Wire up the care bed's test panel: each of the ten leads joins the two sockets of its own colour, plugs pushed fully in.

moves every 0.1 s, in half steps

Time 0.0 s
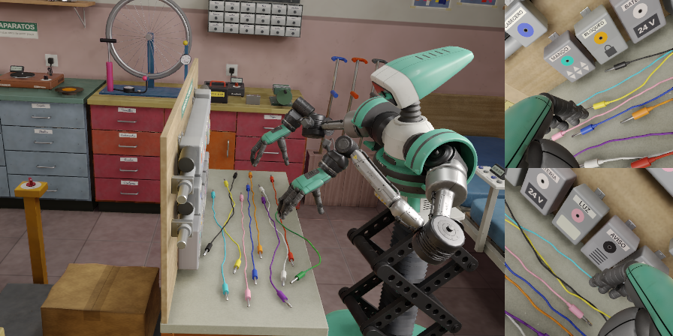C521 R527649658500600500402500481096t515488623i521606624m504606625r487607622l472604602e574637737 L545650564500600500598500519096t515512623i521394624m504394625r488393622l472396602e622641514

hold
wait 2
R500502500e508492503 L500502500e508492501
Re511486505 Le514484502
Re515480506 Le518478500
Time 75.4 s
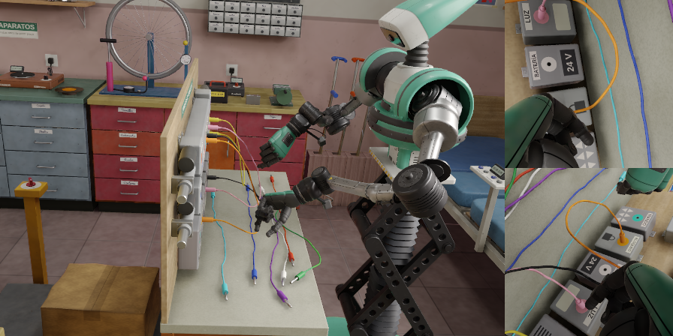C521 R518642640432561541474533409026t515519624i515575625m507544574r490540566l479539559e590623714 L519666562454568444573494432016t516475624i515431625m507457574r490460566l479461560e601604503

R488556516520518511500 L492502416498462500500
R488554516518516509500 L494502416498462500500
R483554518518516509500 L492504420498462500500e500490496
R479554517516516508500 L486504424500462500500
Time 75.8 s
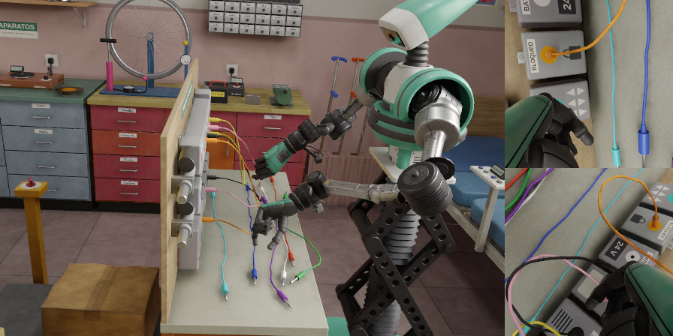C521 R515653644435550557461543418026t515519624i515575625m507544574r490540566l479539559e591627710 L518667545471568433589493454016t516475624i515431625m507457574r490460566l479461560e602602502

R473556521514514508500 L478508429500462500500
R467558525512512508500 L474514437500462502500
R457558531510510508500 L466520447502462502500
R447556534506508506500 L455522455504464504500
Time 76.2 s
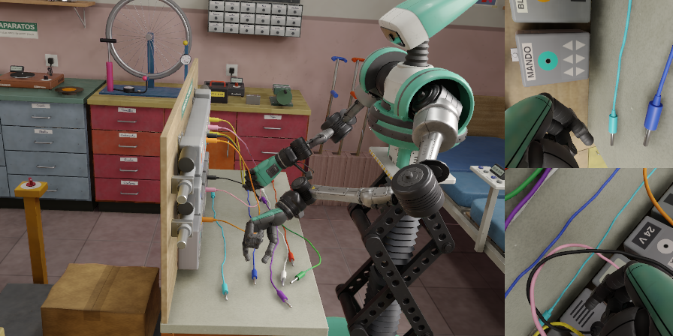C521 R507665650437541566452547426026t515519624i515575625m507544574r490540566l479539559e591629707 L513670532490569428598494480016t516475624i515431625m507457574r490460566l479461560e600604504

R439552538502504504500 L447526468504466504500
R437548540500502504500 L443528478504470506500
R435546540498500504500 L440530486506472506500
R435542540 L440530488506472506500
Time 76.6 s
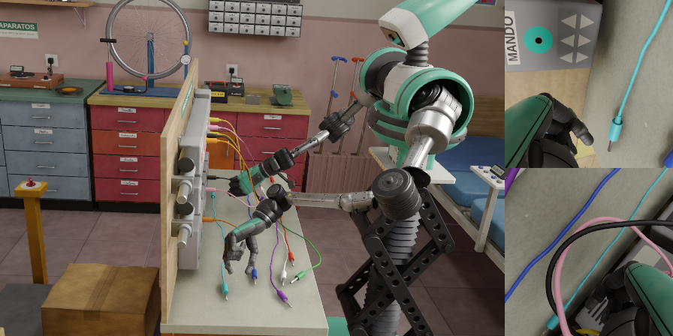C521 R494675658438539568449546427026t515519624i515575625m507544574r490540566l479539559e589628705 L501677527503572430600498503016t516475624i515431625m507457574r490460566l479461560e591611513

R447534532498498502500 L450524493504478506500
R461524523498498502500 L466518495502486504500
R480512511 L482508497502492504500
Le492496504
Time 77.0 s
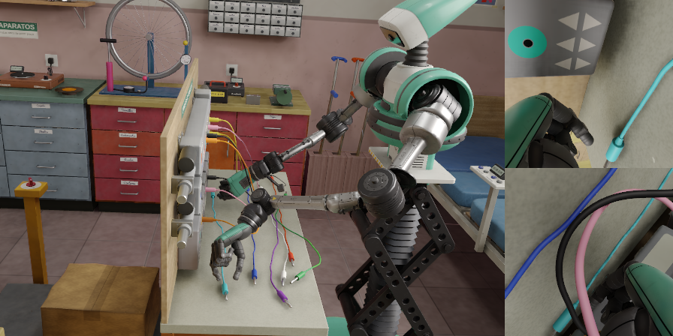C521 R487679662437539567449544426026t515519624i515575625m507544574r490540566l479539559e586628704 L495680526509573432599500513016t516475624i515431625m507457574r490460566l479461560e585615521

hold
L500500500500502500500
Rl500499500 L500500500
hold
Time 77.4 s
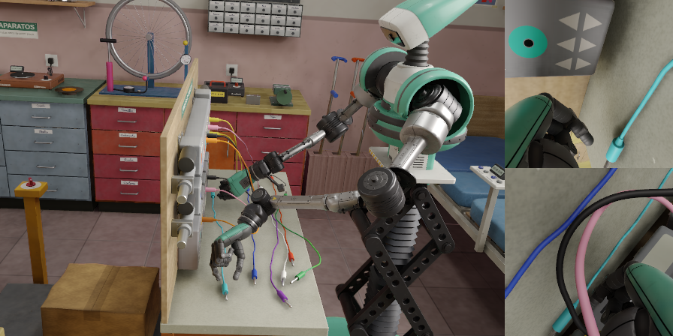C521 R487679662437539567449544426026t515519624i515575625m507544574r490540566l479539560e587628704 L495680526508573432599500512016t516475624i515431625m507457574r490460566l479461560e585614520

R506496500 L500502500
R522486497l501500500 L494518502500498500500
R542476491 L488534504t499498500i500502500
R556468486 L490536504500498500500t499496500i500504500
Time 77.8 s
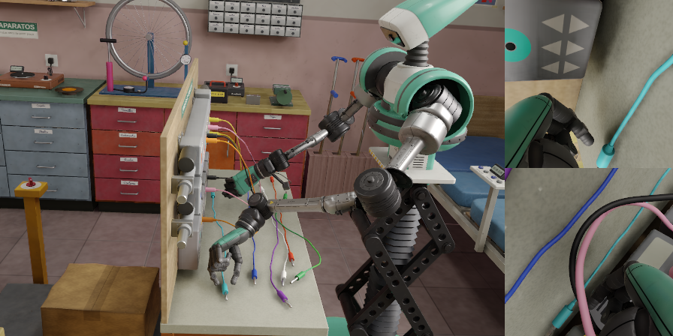C521 R493676661437539567449544426026t515519624i515575625m507544574r490540566l479539560e589628706 L494685526509573432599500513015t515474624i515432625m507457574r490460566l479461560e583615523

R564462486 L496528502
R566458486 L500516500500500500500t500497500i500504500
R568458486 Lt500497500i500504500
R568458486
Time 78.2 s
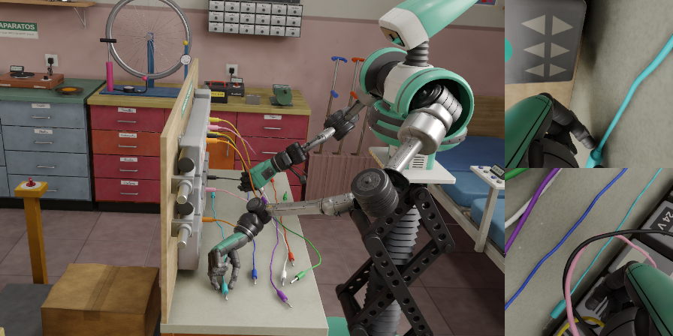C521 R507668658437539567450544426026t515519624i515575625m507544574r490540566l479539560e594628711 L493687527509573432599500514009t515470624i515436625m507457574r490460566l479461560e582617526

R566458486500502500500 Lt500497500i500504500
R564458488 L500500500t500497500i500504500
R564456488 L500498500t500497500i500505500
R566456488 Lt501497500i501506500
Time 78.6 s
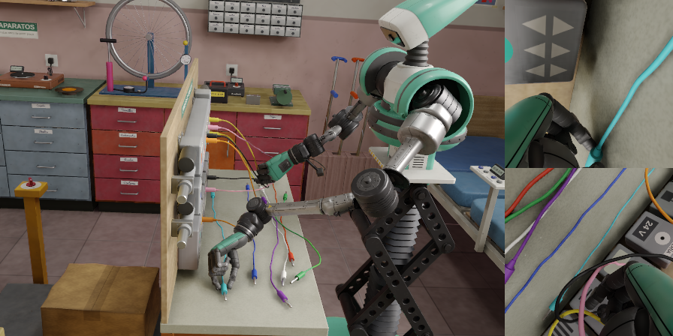C521 R520659655437540567449544426025t515519624i515575625m507544574r490540566l479539560e599628714 L493687527509573432599500513004t515467624i515439626m507456574r490460566l479461560e583616526

R564458488e512498508 Lt500497500i501506500
R552466490e508500506 Li501504498
R540478493 Lt501493498i501507497m500500498r500499498l500500498
R530492497t503496500 Lt502488496i502510496m500500497r500500497l501500497
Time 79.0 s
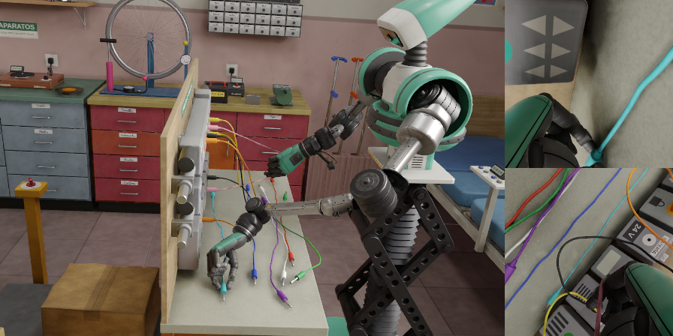C521 R527652653438540568449545427021t512524624i514576625m507544574r490540566l479539560e600628715 L493687526510573432599500514003t515467625i516442625m507456573r490460565l479461559e582616525

R524498499t504494500i501498500 Lm500500497
Rt505493500i502498500 Lt502487496m500500497r500500497l501499497
Rt506492500 Lt501488496m500500497r500500497
Rt506490500 Lm500500497l500500498
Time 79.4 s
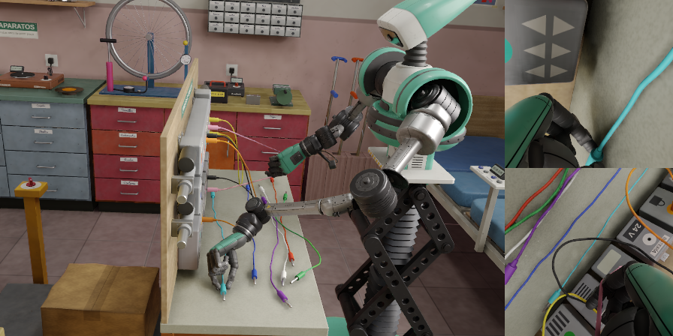C521 R528652653439540568448545427021t513524624i514575625m507544574r490540566l479539560e600628714 L493687526510573432599500514002t515466624i516442625m507456570r490460561l479460555e582616525

Ri502498500 Lm500500497r500500497l500500498
Rt507489500i502498500
Rt507489501 Lm500500497r500499497l500499498
Rt506489501
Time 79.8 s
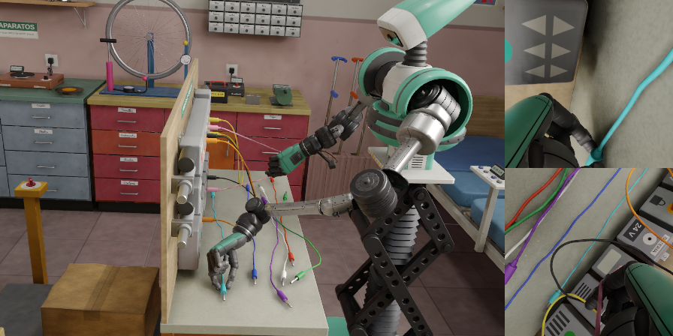C521 R528652653439540568448545427023t515521624i515574625m507544574r490540566l479539560e600628714 L493687526510573432599500514002t515466624i516442625m507456566r490460558l479460553e583616525

Rt506489500 Lt502489497m500500497r500499498l500499498
Ri501499501
Lm500499498r500499499l500499499
hold
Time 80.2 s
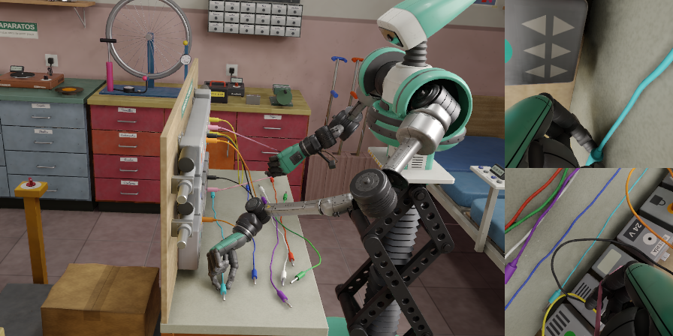C521 R528652653439540569448545427025t515519624i515575626m507544574r490540566l479539560e600628714 L493687526510573432599500514003t515466624i516442625m507455564r490459557l478459551e583616525

R512502496498490504500t506491500
R500500490498482504500t506491500 Lm500500499r499499499
R492498484500474504500
R487494478500470504500i501499499
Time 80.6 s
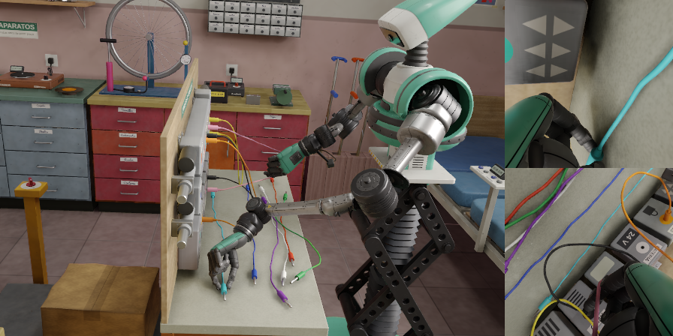C521 R525651650432540561456545422028t519515624i516572626m507544574r490540566l479539560e599627716 L493687527509573432599500513003t515466624i516441625m507455563r490458556l478458551e583616526

R489492468498468504500t501496500i500501499 Lr500499499
R493490460498466502500t499498500i500502499 Lt501493498i501506498
R497488454500464502500t496501500i499498500 Lt500495499i500504499m500500501r500500501
R501488452500466502500t496508499i500493499m500500499r500500499l500500499 Lm499500503r500501502l501501501
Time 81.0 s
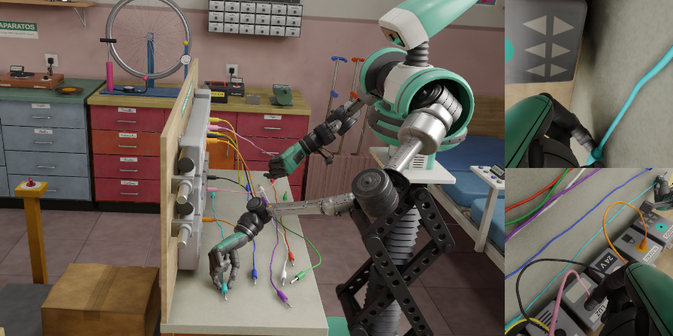C521 R524649641419539544475544414030t518513624i516571625m507544574r490540566l479539560e597624718 L493687527509573432599500513003t515466624i516441625m507455563r490457556l478458551e583617526

R503488452500468500500t496502500i499502500 Lr500501503l501501502
R505488454498470500500t498505500m499500500r500500501l499500500 Lm500501503
R503490462498474500500r500500501l500500501
R503494474500480500500m500500501
